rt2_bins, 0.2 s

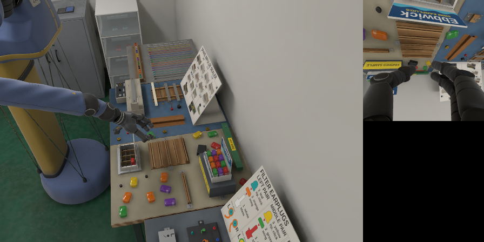R 703 -516 183, 58 30 -75, -29 94 15, 36, tips 0 -30 177, 15 28 178, -15 29 178. Base. Camera 890 -1562 1188, -2 74 -67, 100 0 -3

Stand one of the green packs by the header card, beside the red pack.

0 166 145 129 142 146 126 195 128 128 128 128 128 128 128 128 128 128 128 128
